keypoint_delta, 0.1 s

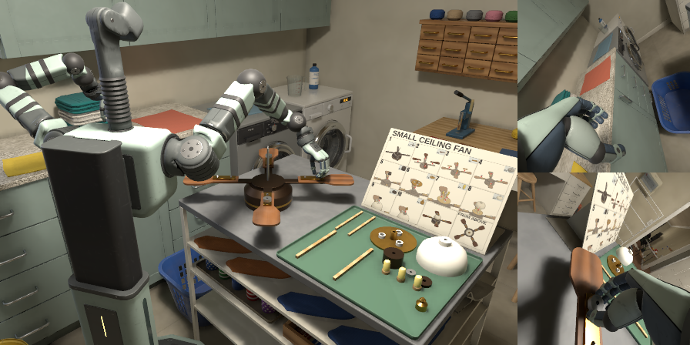R 211 592 1274, 1 100 0, 75 -1 -66, 22, tips 12 20 105, 18 56 106, 3 53 106, -11 47 102. L -592 430 1465, 0 100 0, -12 0 -99, 48, tips 13 -9 104, 17 -70 106, 4 -70 105, -10 -71 103. Base. Camera 712, -1 42 91, 100 1 0

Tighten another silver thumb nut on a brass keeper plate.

R499500501496500503503500498t500498500i500500499m500501500r500502500 L500500500500500496501500505t500500500i501500499m500499501r500500500 B500500500
